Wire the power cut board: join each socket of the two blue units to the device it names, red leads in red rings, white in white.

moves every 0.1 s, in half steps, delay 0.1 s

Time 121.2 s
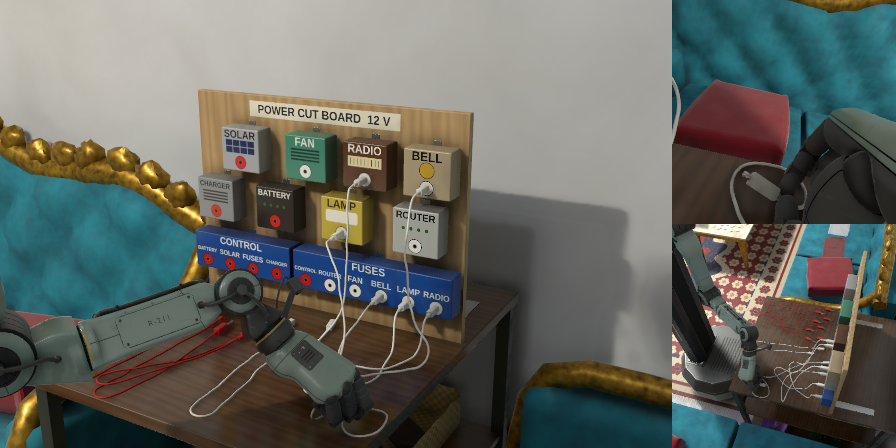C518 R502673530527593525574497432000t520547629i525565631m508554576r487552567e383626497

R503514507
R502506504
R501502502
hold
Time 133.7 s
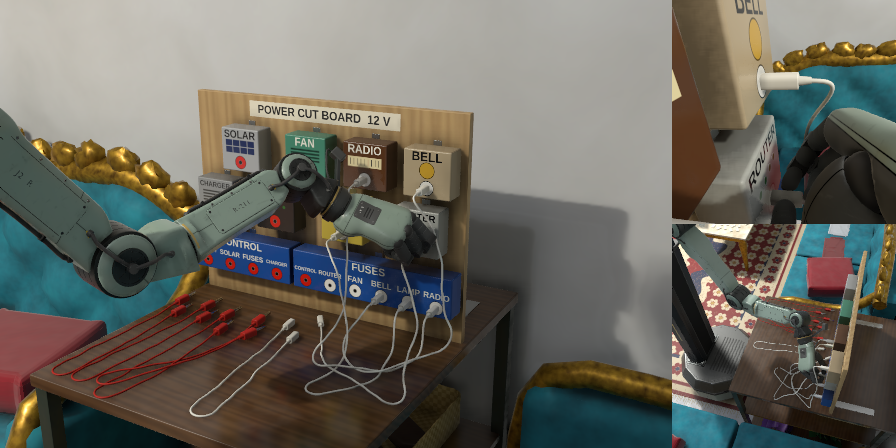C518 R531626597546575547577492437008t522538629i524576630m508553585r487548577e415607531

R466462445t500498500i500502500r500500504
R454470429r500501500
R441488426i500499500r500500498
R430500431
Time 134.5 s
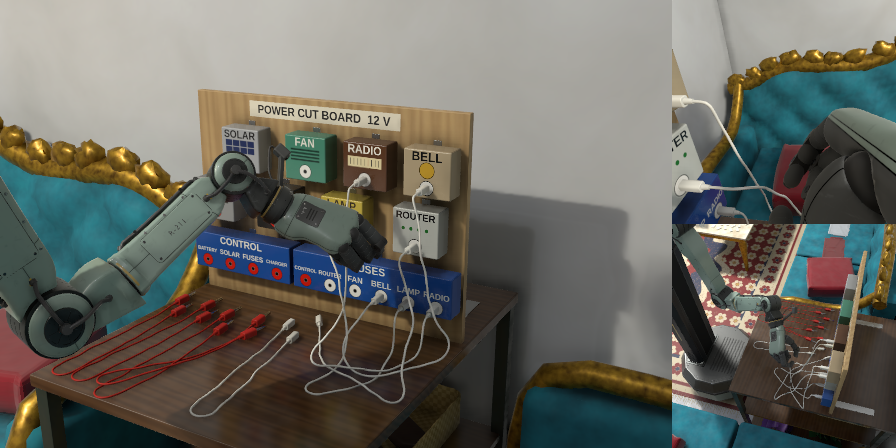C518 R504621572546575547577491437010t522535629i523577630m508552589r486548580e393622512

R407520528
R410520540
R412520543
R415522544
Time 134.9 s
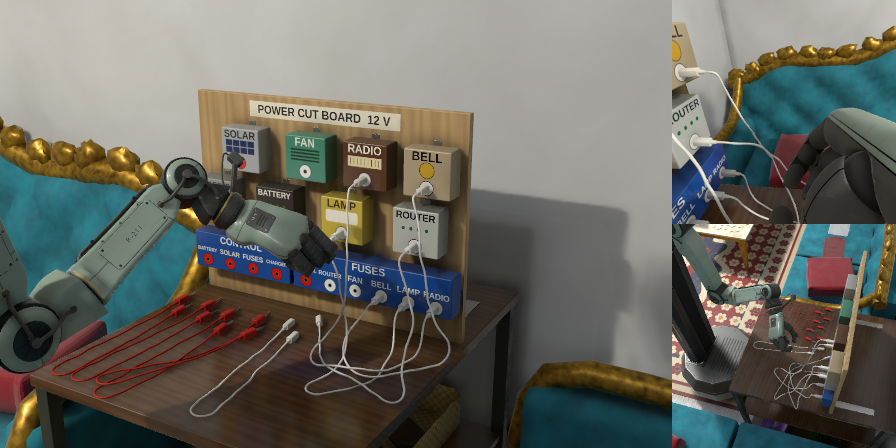C518 R484625579547575546577491437010t522536629i523577630m508552589r486548580e383625509

R423534549
R437550554
R464566554
R488578554
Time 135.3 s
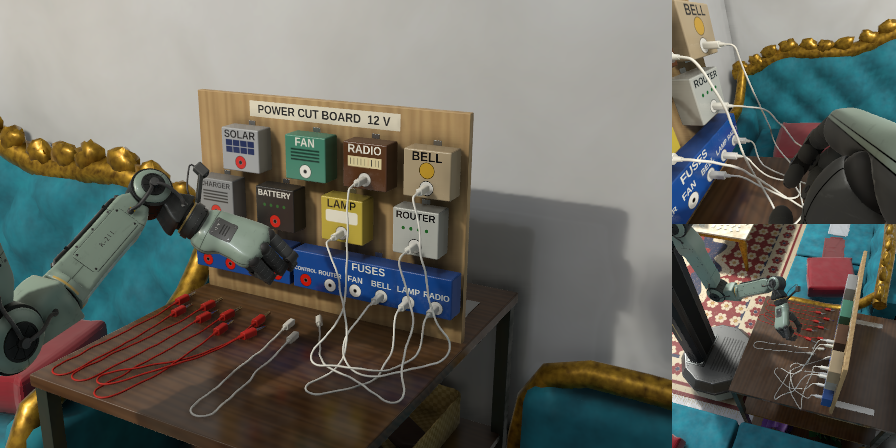C518 R471636591547575546577491437010t522536629i523577630m508552589r486548580e379625509

R500584553
R499582545
R484564508497494504500
R472550469494490507500
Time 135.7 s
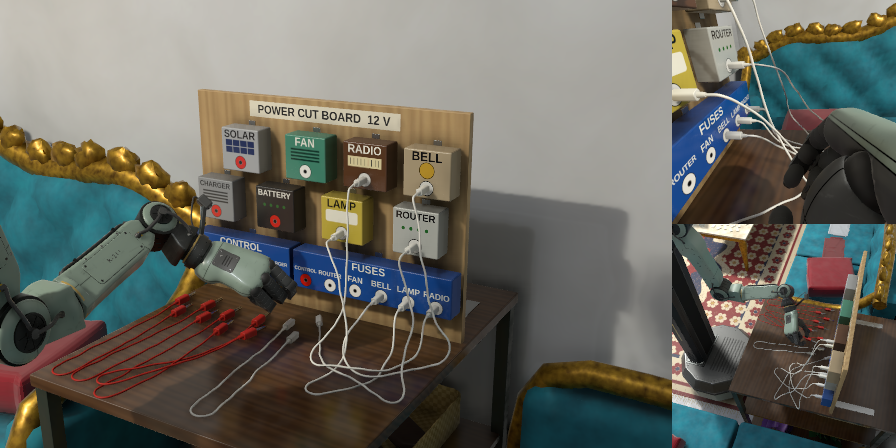C518 R469653599545576546578491438010t522535629i523577630m508552589r486548580e379625512

R489550448493488510500
R516554453492486511500
R541546494491486509500
R555530543491486509500
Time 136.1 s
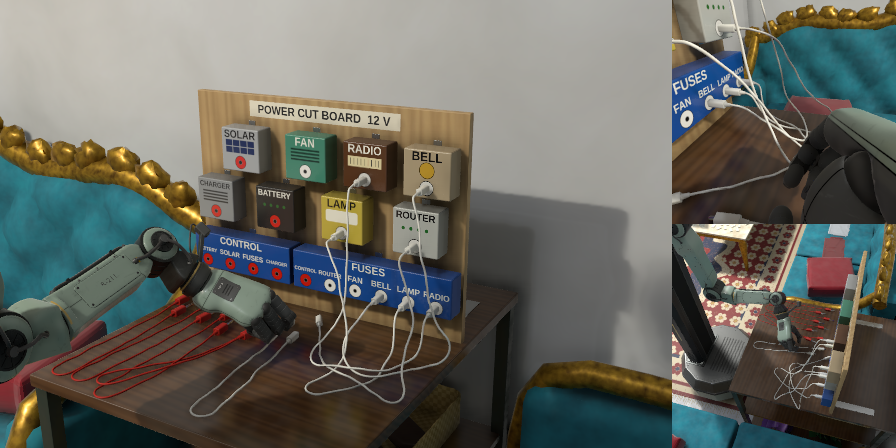C518 R471664591535582546584493447010t522536629i523577630m508552589r486548580e378626506

R558514572491488509500
R554502583491488509500
R550496585493488508500
R545494578492490506500
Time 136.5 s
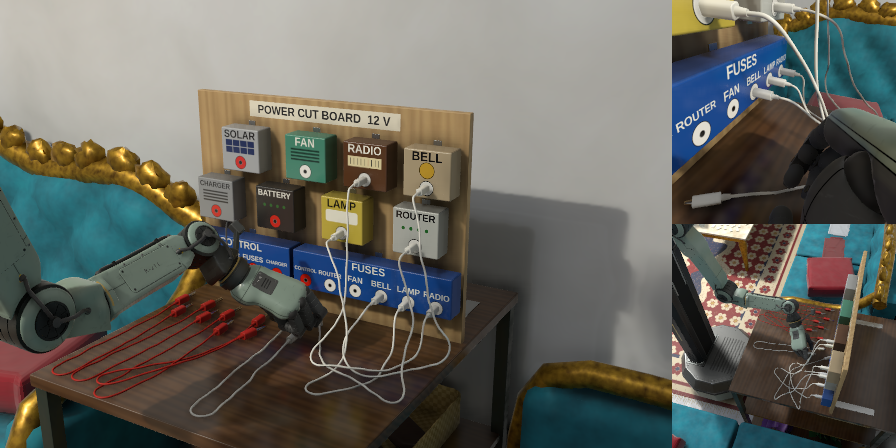C518 R483666608525587543590496456010t522536629i523577630m508552589r486548580e391620523

R529496548495494504500
R508496518
hold
hold
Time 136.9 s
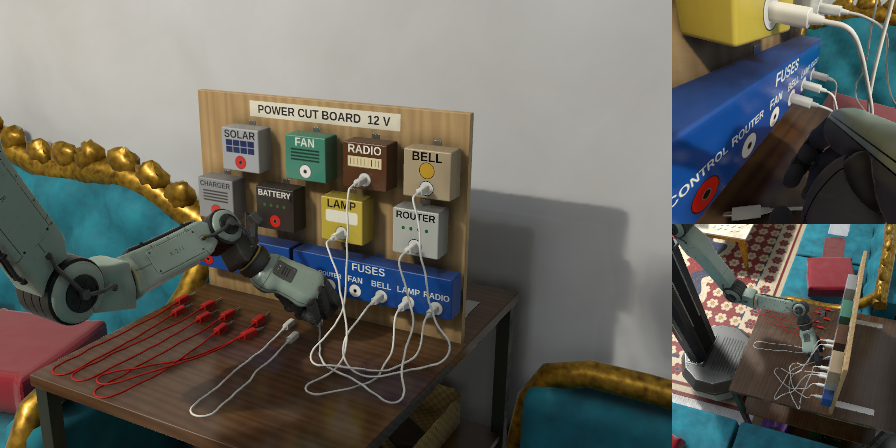C518 R486666614522588542591497458010t522536629i523577630m508552589r486548580e395616529

hold
hold
R503502501
hold
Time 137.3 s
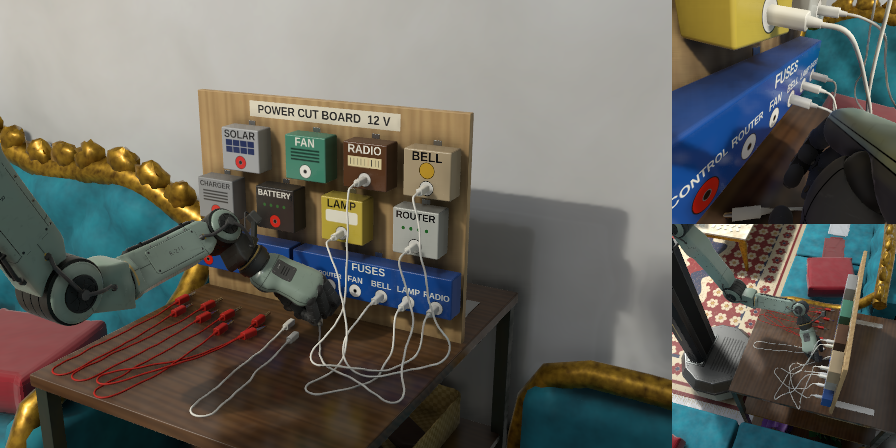C518 R486666615522588542591497458010t522536629i523577630m508552589r486548580e395616529

hold
hold
hold
R508510527496502506500
R516520548494504511500
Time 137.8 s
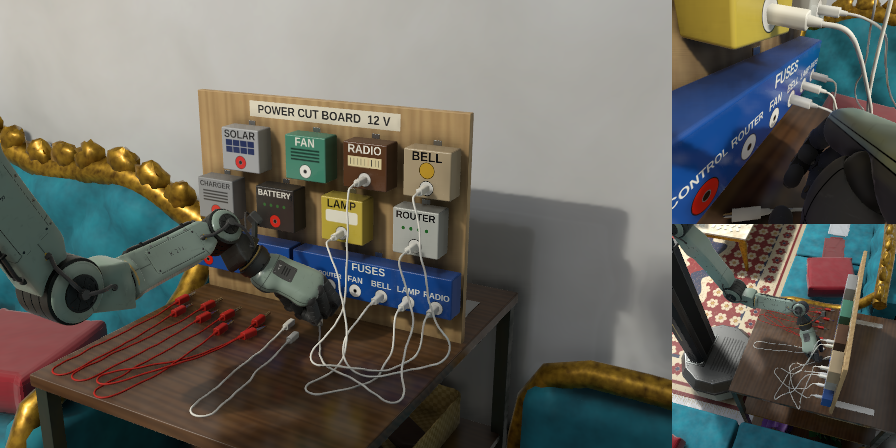C518 R487667615522588541591497458010t522536629i523577630m508552589r486548580e397614532

R512528541495504509500
R505536520498502505500
R503530505499500503500
R504520500
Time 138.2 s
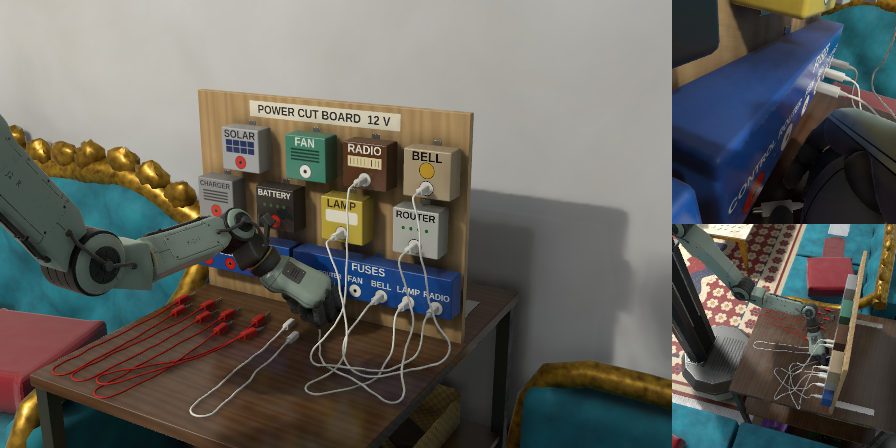C518 R489673623517591539590502456010t522536629i523577630m508552589r486548580e402608540

R509514496
R513508494
hold
hold
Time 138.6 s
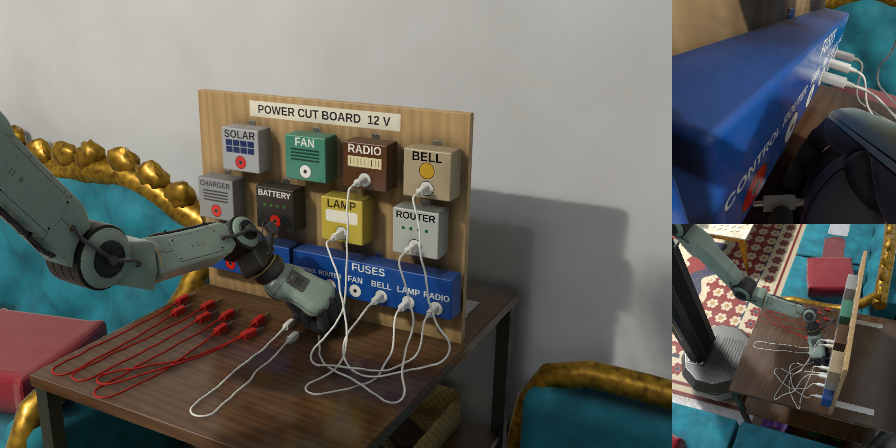C518 R491676622517591538590502456010t522536629i523577630m508552589r486548580e404607541

hold
R500500500
hold
Rt500501500i500499500
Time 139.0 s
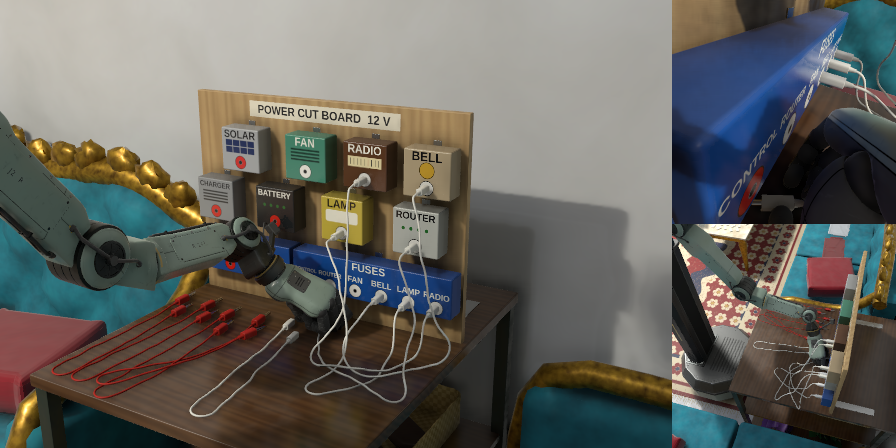C518 R491676622517591538590502456010t522536629i523577630m508552589r486548580e404607541

Rt500504500i501496500
hold
Ri501495500
Rt500502500i500496500
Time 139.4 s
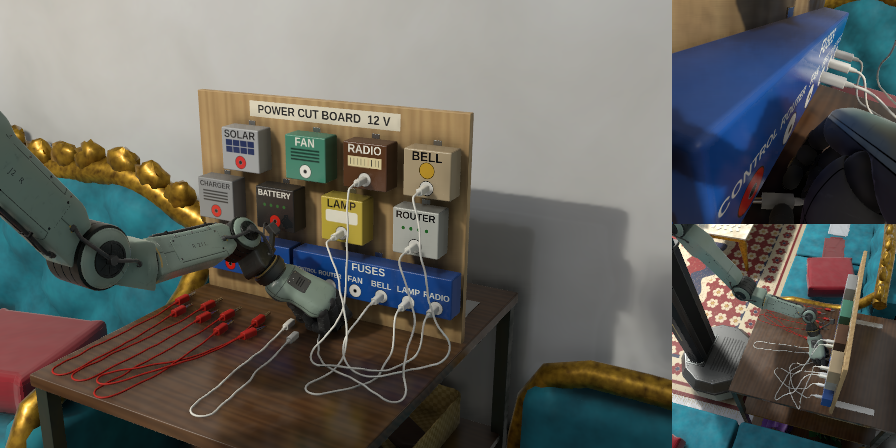C518 R491676622517591538590502456005t522539629i524574630m508552589r486548580e404607541

Ri500496500
Rt500502500i500496500
Rt500503500i501495500
Rt500502499i500497499
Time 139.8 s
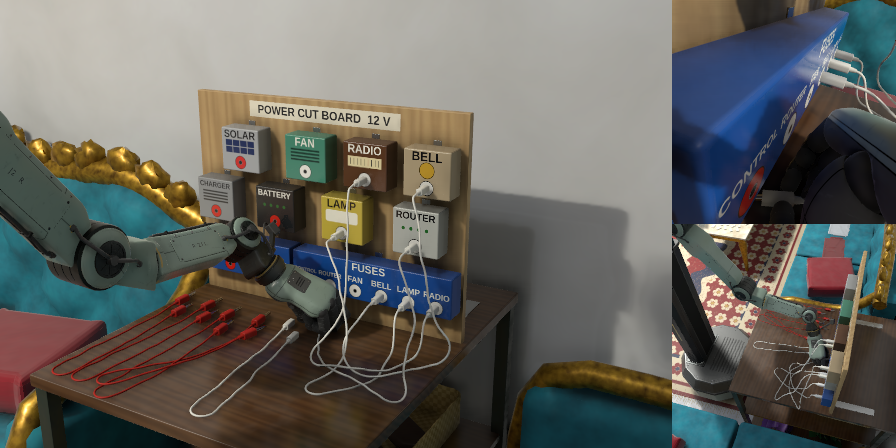C518 R491676622517591538590502456001t523540629i524570631m508552589r486548580e404607541

Rt501510494i502491494m500500497r500500497
Rt502518489i503484489m500500496r500500496
Rt502520489i504482489
Rt502520490i503481489m500500496r500500497
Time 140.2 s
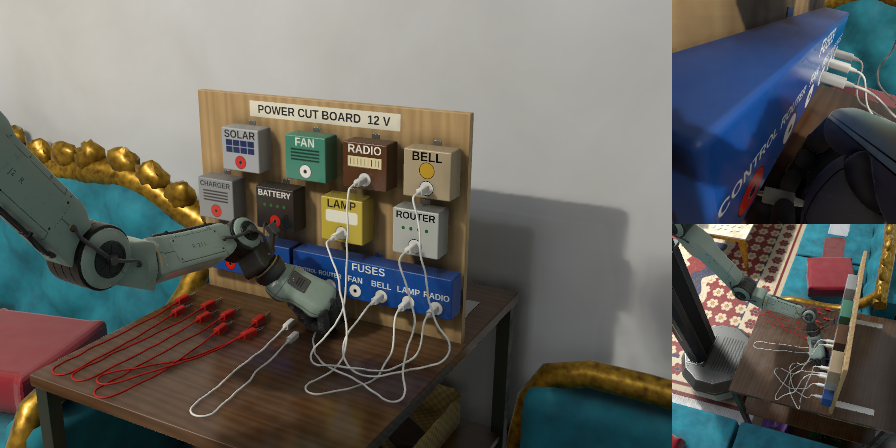C518 R491676622517591538590502456000t523543627i526568630m508552586r486548577e404607541

Rt501516492i502484491m500500496r500500497
Rt500511495i502488493m500500496r500500497
Rt500508496i501491495m500500496r500501497
Ri502491495m500500496r500501497
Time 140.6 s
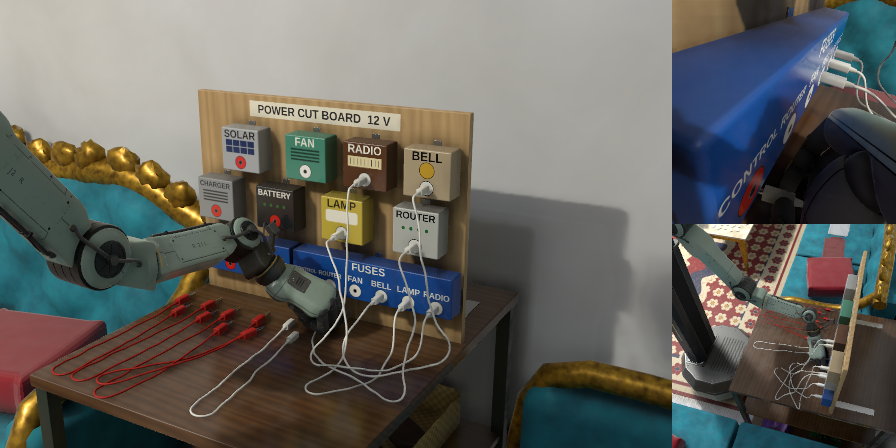C518 R491676622517591538590502456000t523543628i524568630m508552581r487548573e404607541

Rr500501497
Rm500501497r500501497
R500498500
R499498498
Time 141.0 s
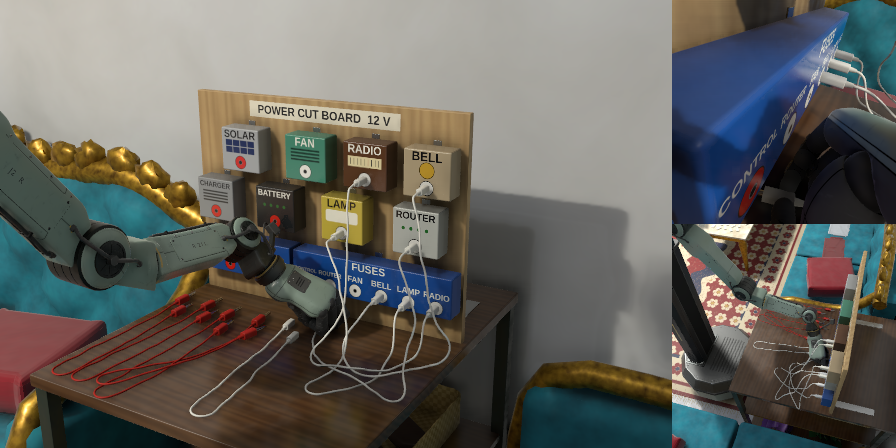C518 R491676622517591538590502456000t523543628i525568631m508553577r486550569e404607541

Rm500501499r500502498
hold
hold
hold
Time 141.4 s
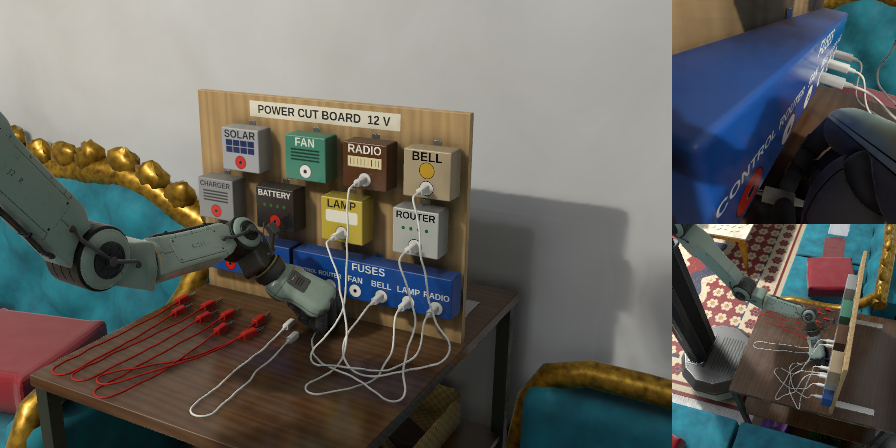C518 R491676621517591538590502456000t523543628i525568631m508554576r486552567e403607540

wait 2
R497490495
R494484487
R486486474
R477488460
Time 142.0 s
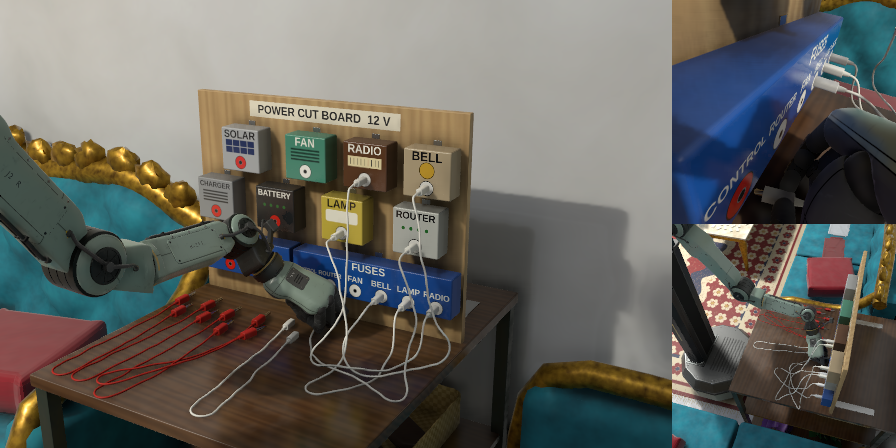C518 R489673618517591538590502456000t523543628i525568631m508554576r486552567e401610537

R474480459t501509496i502490494
R479468465t501511495i502488493
R487450473499506498500t501513493i502486491
R492438477498514496500t501515492i502484490
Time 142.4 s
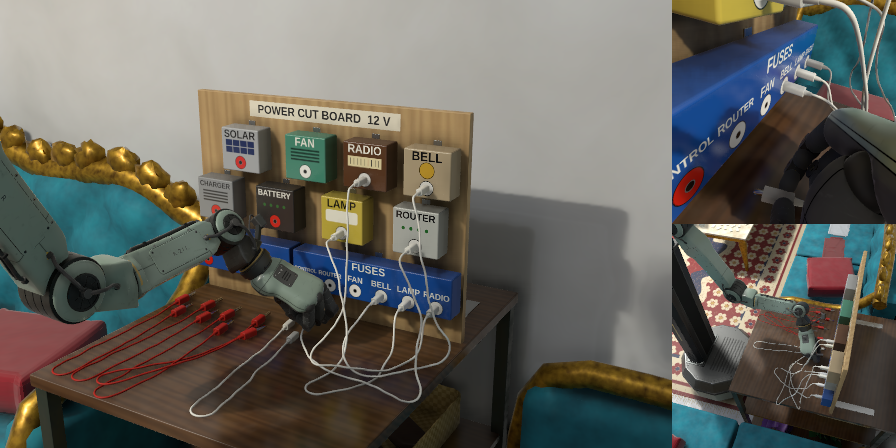C518 R485666610519591538589501454000t523543628i525568630m508554576r486552567e395616528

R491434476499522494500t502517491i504482488
R491442476498526492500t502519490i504481487
R502472495497520495500
R513504518499510498500t502520490i504480487
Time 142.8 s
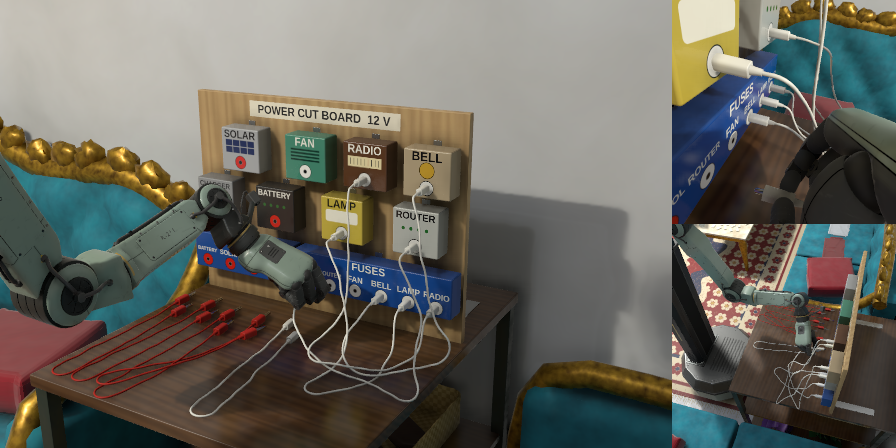C518 R484655606529590534581497441000t523543628i525568630m508554576r486552567e394616530

R513512518
hold
hold
Rt501516492i503482489m500500499
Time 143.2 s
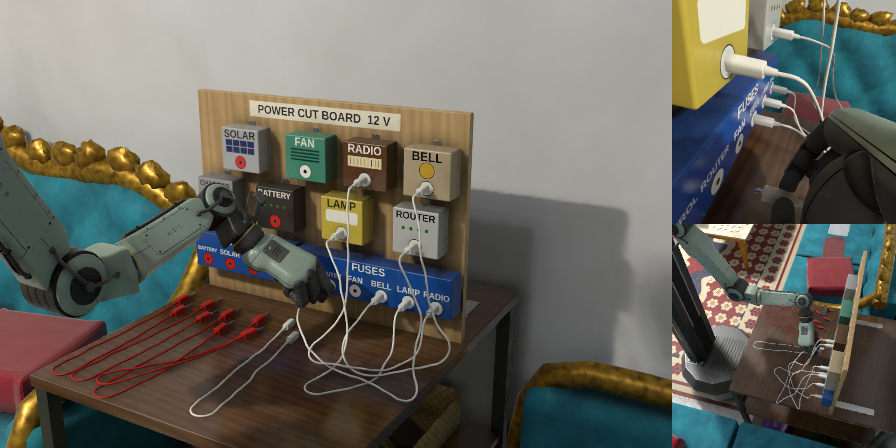C518 R486656608529590533580497440000t523543628i525568631m508554576r486552567e396614532

Rt500512494i502486491m500501498r500501499
Rt500508497i501489494
hold
R500500500m500499501r500499500
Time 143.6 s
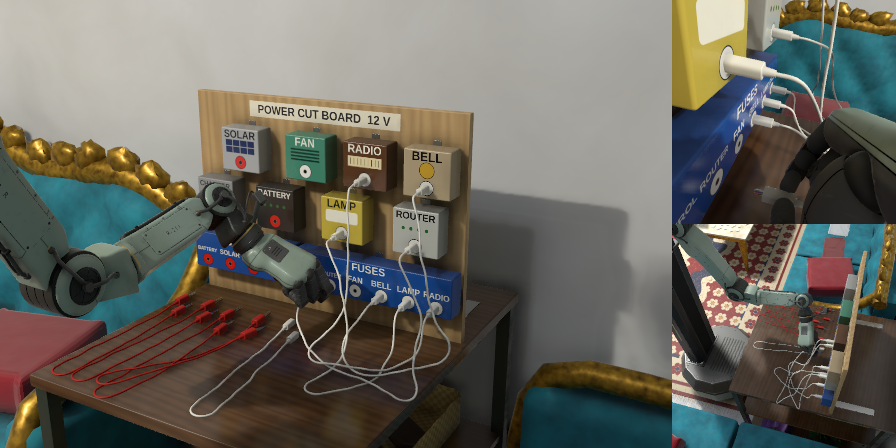C518 R486656608529590533580497440000t523543629i524568631m508555574r486553566e396614532

R508500512500498500500
R516502526498496501500
R520502533498496501500
R518504529t501510495i503489493r500500501
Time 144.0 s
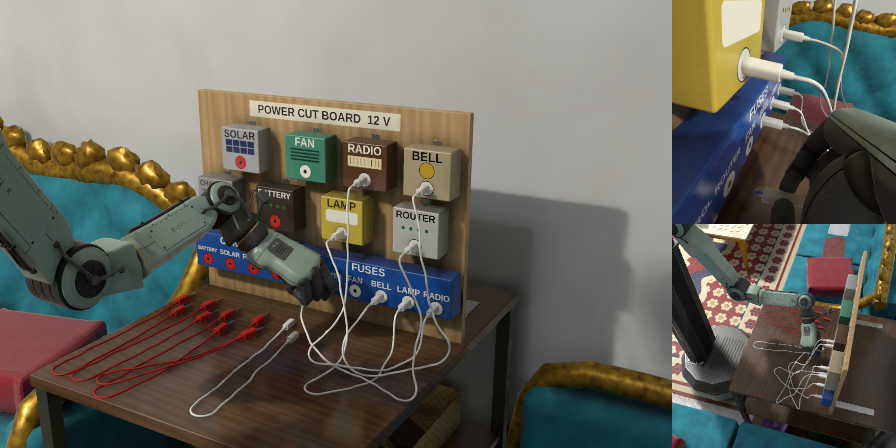C518 R488657613528590533581496442000t523543629i524568631m508554575r486552566e398611536

R514502520500498500500t501512494i503487491
R508498512t501514493i503485490
R503498507
R504498509
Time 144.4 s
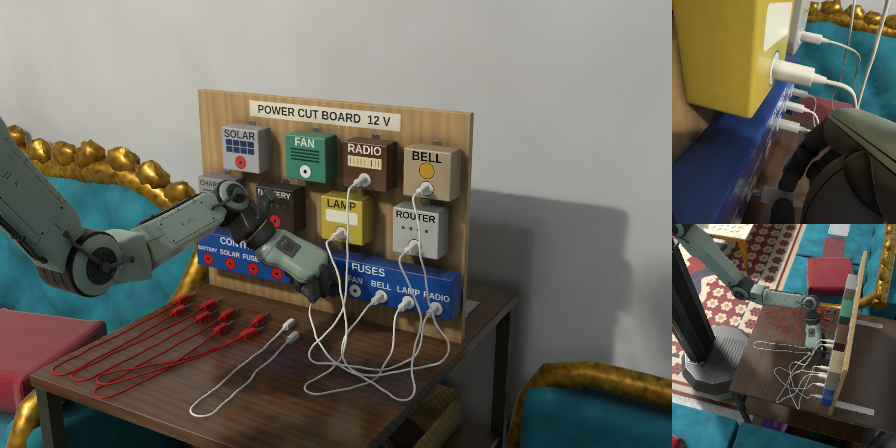C518 R490657616528590533582496442000t523543629i527568631m508554575r486552567e400609540

R507498510t501509496i500489493
R507498510t502511495i500487492
R504498509t503513494i500485490
Rt504515493i501483489
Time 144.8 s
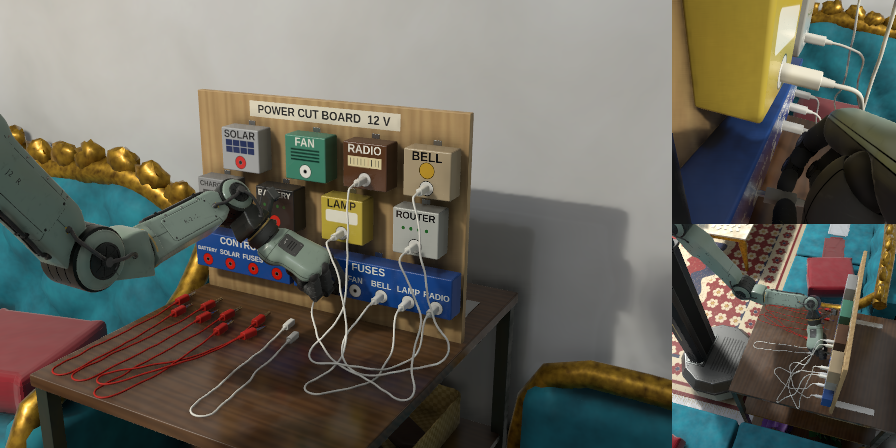C518 R492657617528590533581496442000t521543628i528568631m508554575r486552567e402608541

Rt504517491i500481487
Rt505519490i501480486
Rt505520490
R501500502i504479485
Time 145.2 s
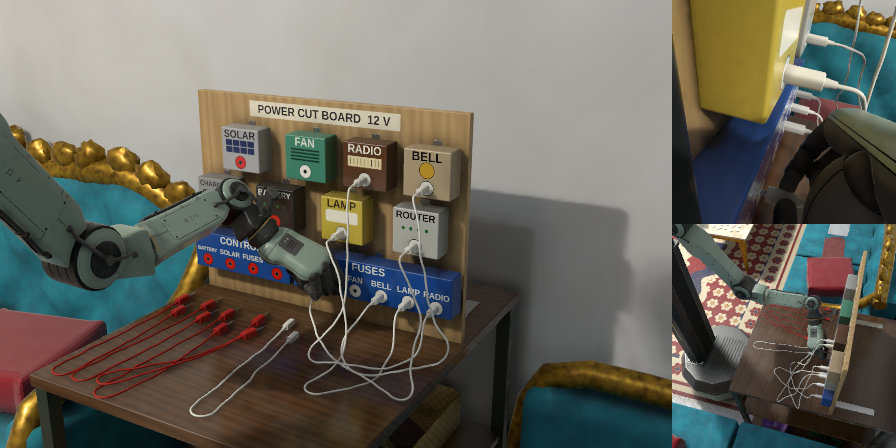C518 R491656618528590533582496442000t521543628i525568631m508554575r486552567e402608541

Rt506521489i505478484
R501500502511498495500t506522488i505477483
R500500504523496487500
R500500504527494483500
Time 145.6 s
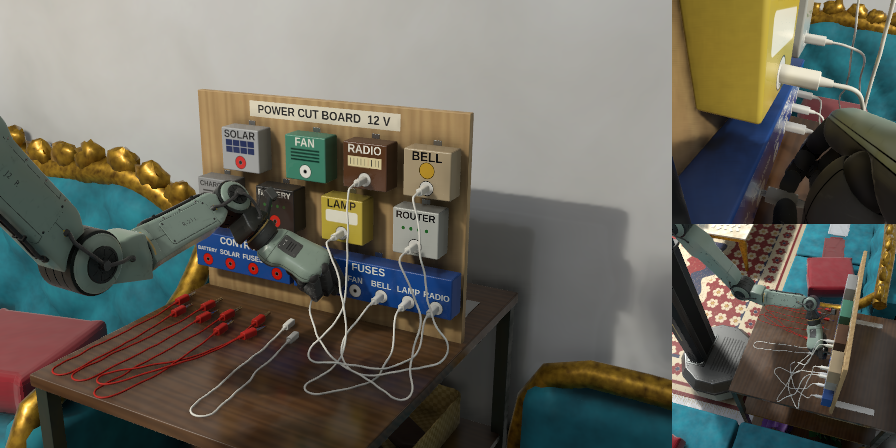C518 R492657618531586541582497443000t521543628i525568631m508554575r486552567e399611537

R501496506529494482500
R499494507520496486500
R500494509
R502496514502502499500t504523486i505476484
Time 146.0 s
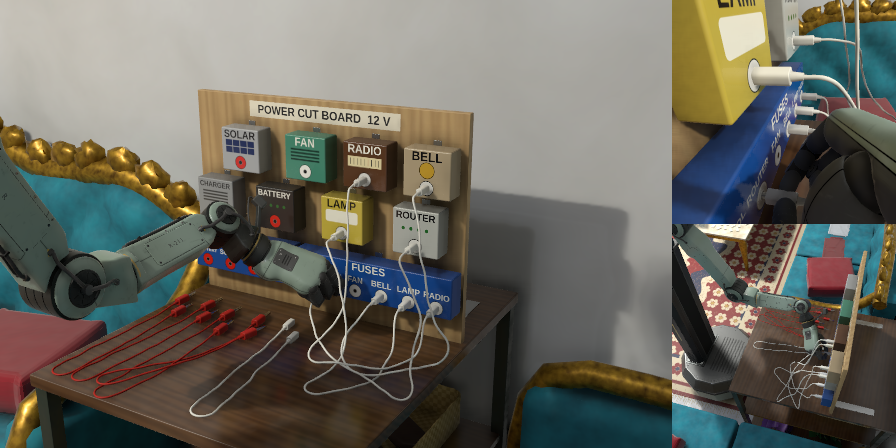C518 R492657619537577553583498445000t522544628i524568631m508554575r486552567e396615531

R508496523502504499500
R512496530502506499500
R513498533500506500500
R510498526
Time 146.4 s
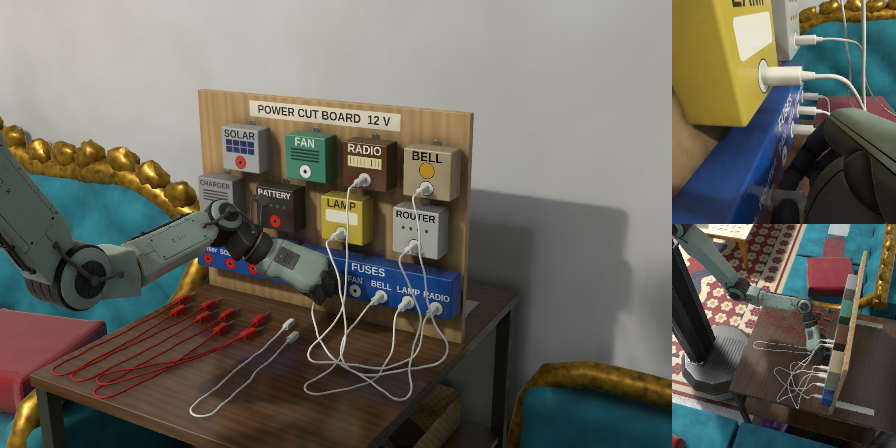C518 R493657621539577551581498441000t519544627i524569631m508554575r486552567e398612536

hold
hold
R505500511t507521489i505477485m500500501
R501500502500500500500t505513494i503485490m500499505r500498504
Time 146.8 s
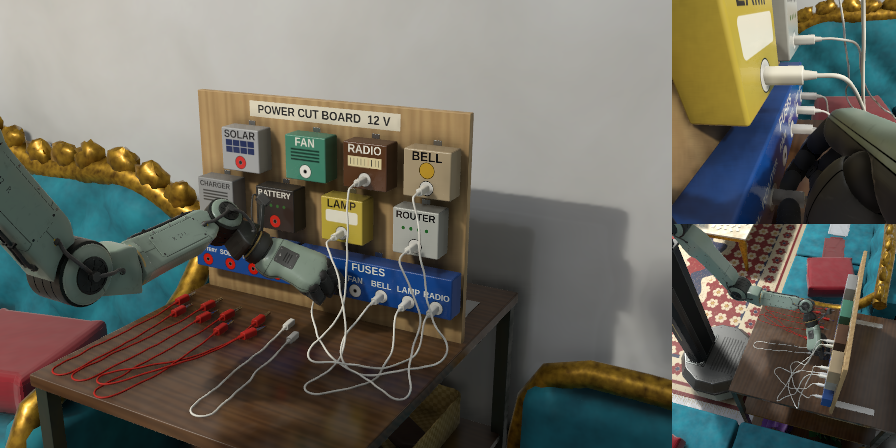C518 R493656621540576551580498441000t519545627i524569632m508554575r486552567e398612536

R501502502t504502500i501497497m500499507r500499507
R499498503t503496502i499503499m500498510r500497510
R494482492i499504499m500499509r500499508
R487466477t503496501i499503499m500500507r500499508
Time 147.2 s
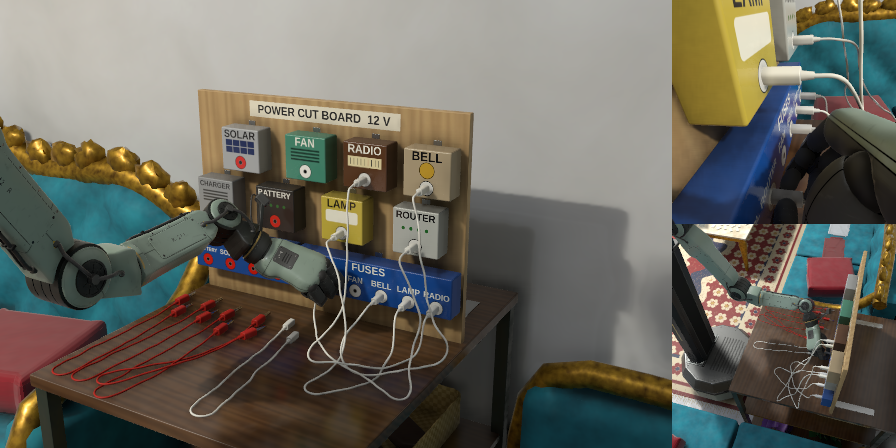C518 R493655620540576551580498440001t522542629i524572631m508552586r487549577e397613534

R473466455t501498501m500500503r500499504
R461476439498498501500t500499500i500500501m500501502r500499501
R459502440489492505500t499500500i500499500r500500499
R461526450481486511500i500499500
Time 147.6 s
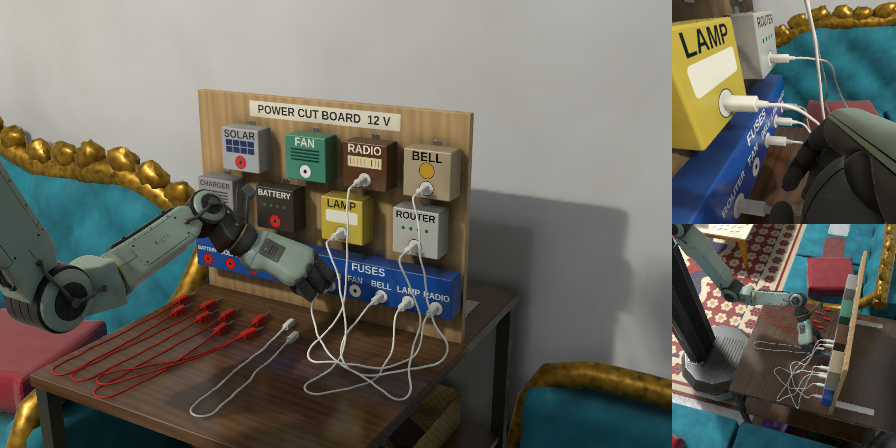C518 R485650609537579549582498443004t523540629i524573631m508552590r487548580e390619524

R463540458477482513500
R463544458475482512500
R460546457475482512500
R462542460479484512500
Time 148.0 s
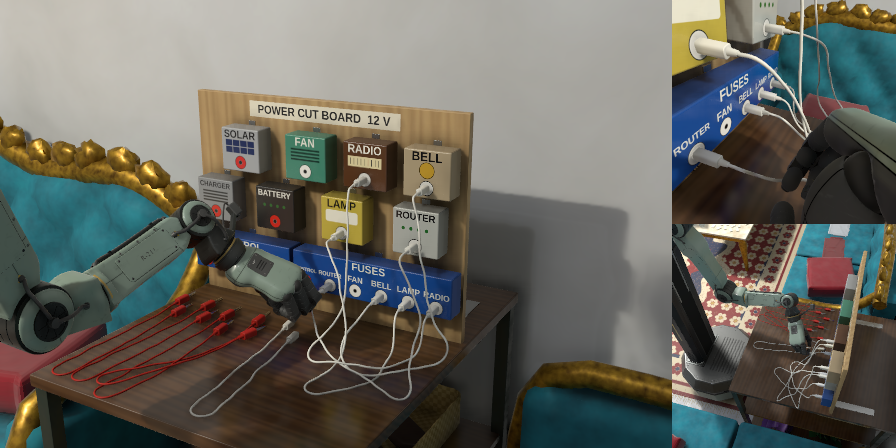C518 R476660599523590538589496455004t522540629i524573631m508553590r487549580e386623516

R478524477486490509500
R495508494
hold
R500500500
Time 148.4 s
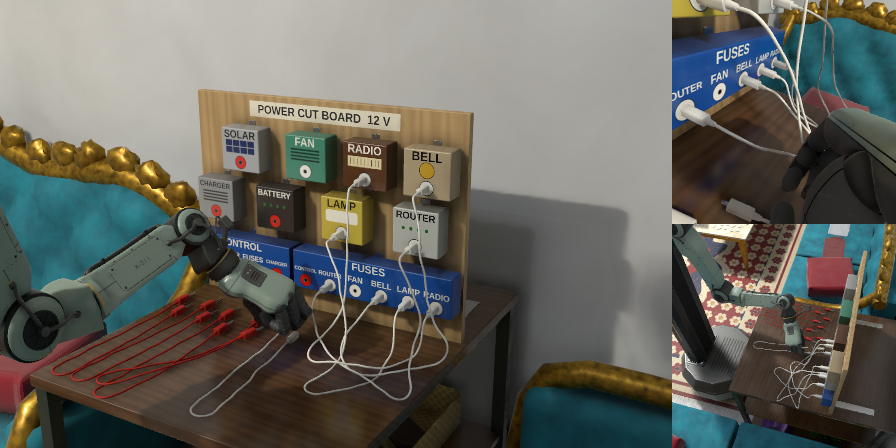C518 R473664596518593533591497459004t522540629i524573631m508553590r487549580e385623514

R502500504
R510504526
R517510547500502500500
R514522540
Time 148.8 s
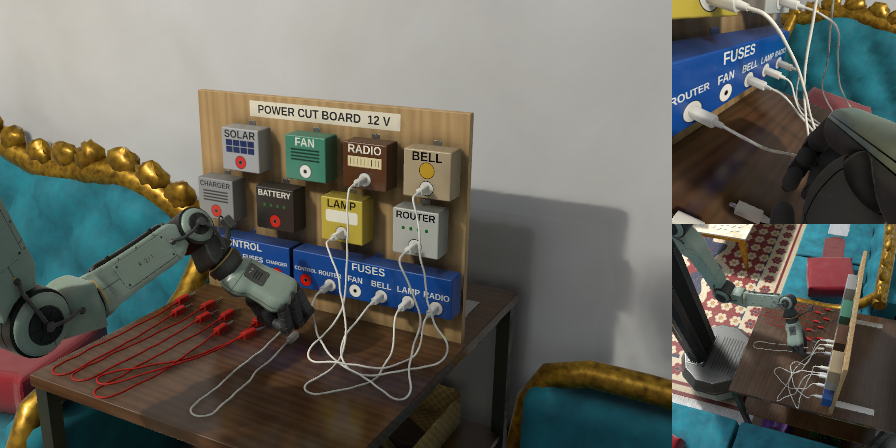C518 R475665601518593533591497459004t522540629i524573631m508553590r487549580e388622519

R507534521
R503538507
R501538502
R500532500
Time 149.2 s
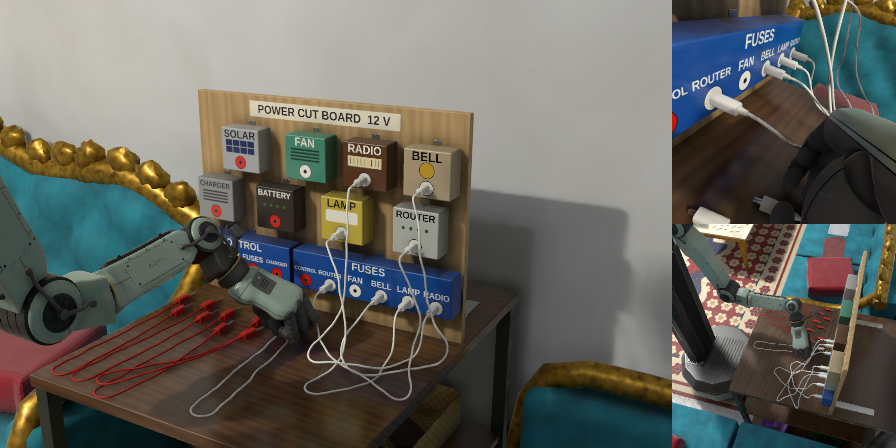C518 R476673604518593533591497459004t522540629i524573631m508553590r487549580e389620522

R500522500
hold
R499502498
hold
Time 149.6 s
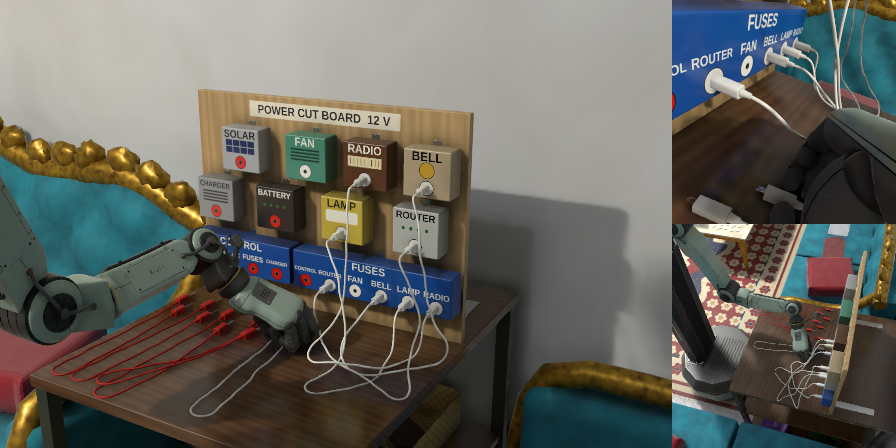C518 R476676604518593533591497459004t522540629i524573631m508553590r487549580e389620522

hold
Rt500501500i500498500
Rt500505500i501495500
hold
